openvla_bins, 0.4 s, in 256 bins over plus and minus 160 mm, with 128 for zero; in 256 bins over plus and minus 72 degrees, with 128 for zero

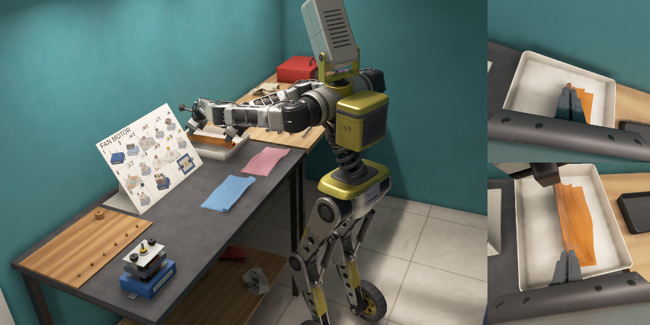R -72 -104 2119, -36 51 78, 46 -64 62, 2. L -245 -140 2209, -36 51 78, 45 -64 63, 2. Base. Camera 970, -7 -88 -47

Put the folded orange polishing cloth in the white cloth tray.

120 151 123 123 126 130 0 120 151 121 123 127 130 0 128 128 128
